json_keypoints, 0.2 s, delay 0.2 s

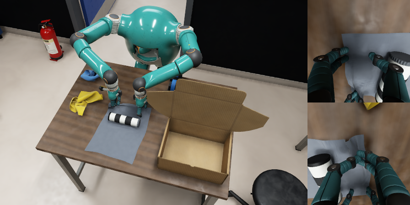R 561 -67 28, -3 -1 -100, -100 -1 3, 0, tips 0 -2 142, 12 3 145, -12 3 145. L 563 90 18, -3 1 -100, 100 0 -3, 47, tips 0 33 146, 12 -31 146, -12 -32 146. Base. Camera 1332 349 1184, -58 -14 -80, -25 97 1
{"right": {"points": [565.1, -66.3, 148.0, 570.9, -66.9, 27.7, 551.0, -67.0, 28.4], "thumb": [0.0, -2.1, 141.7], "index": [11.5, 3.2, 145.1], "middle": [-11.5, 3.1, 145.3]}, "left": {"points": [566.5, 88.9, 137.9, 596.2, 89.8, 16.9, 528.8, 90.1, 19.1], "thumb": [0.0, 32.8, 145.6], "index": [11.5, -31.4, 146.3], "middle": [-11.5, -32.0, 146.3]}, "base": [0.0, 0.0, 0.000]}

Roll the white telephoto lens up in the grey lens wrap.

{"right": {"thumb": [0.0, -2.2, 141.4], "index": [11.5, 2.9, 144.6], "middle": [-11.5, 2.7, 144.7]}, "left": {"points": [569.0, 88.3, 130.9, 599.3, 89.2, 9.8, 530.9, 89.4, 12.1], "thumb": [0.0, 33.3, 145.7], "index": [11.5, -32.3, 147.0], "middle": [-11.5, -32.4, 147.0]}, "base": [0.0, 0.1, 0.000]}
